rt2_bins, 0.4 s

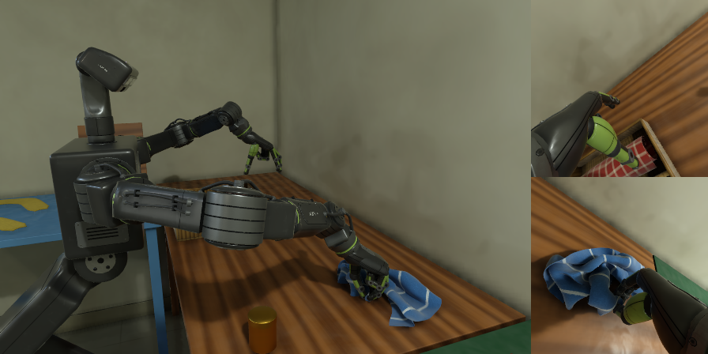R 586 -316 17, 1 0 -100, 98 -21 0, 0, tips 16 41 122, 23 54 125, 6 54 124, -10 43 56, -22 42 51. L 499 204 214, 0 -1 -100, -100 1 0, 96, tips 15 13 123, 24 -106 124, 6 -106 125, -10 -40 66, -21 -39 60. Base. Camera 135 -969 488, 29 93 -24, 95 -31 -2

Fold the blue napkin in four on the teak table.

0 128 128 137 128 128 128 255 128 129 128 127 127 128 128 128 128 128 128 128 128 128 128 128 128 128 128 128 128 0 128 128 128 128 128 128 128 128 128 128 128 128 128 128 128 128 128 128
